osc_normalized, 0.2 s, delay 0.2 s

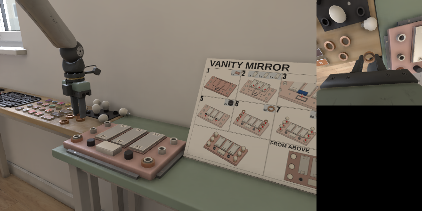R 306 448 781, 0 1 -100, 67 -74 0, 34. Base. Camera 489 -390 1061, 12 95 -30, 99 -13 -1

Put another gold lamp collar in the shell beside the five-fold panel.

[0.238, -0.238, 0.009, 0.000, 0.000, 0.000, 1.00, 0.000, 0.000, 0.000]
